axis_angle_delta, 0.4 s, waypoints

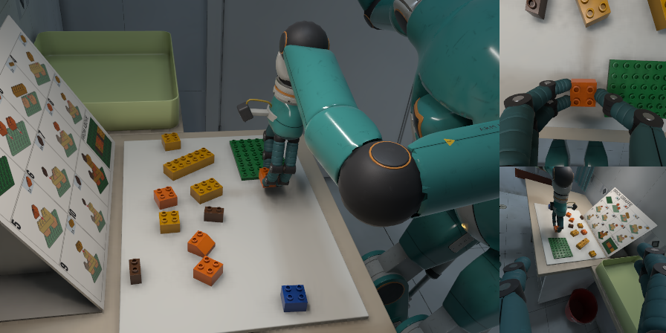R 291 -392 303, 56 73 -39, 81 -40 42, 126, tips 0 -75 146, 12 74 147, -12 74 147. L 433 -38 54, 13 -1 -99, -8 -100 0, 26, tips 0 22 145, 12 -21 146, -12 -20 146. Base. Camera 695 657 586, -25 -78 -58, -96 26 6

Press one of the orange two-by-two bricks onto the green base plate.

right position: 0.0 0.0 0.0
left position: -1.4 -8.9 0.4; rotation: -0.79 -0.48 0.38 0.4; gripper: 1.1; thumb: 0.0 -2.1 -0.8; index: 0.0 1.7 -0.6; middle: 0.0 1.9 -0.7
base: 0.0 0.0 0.0
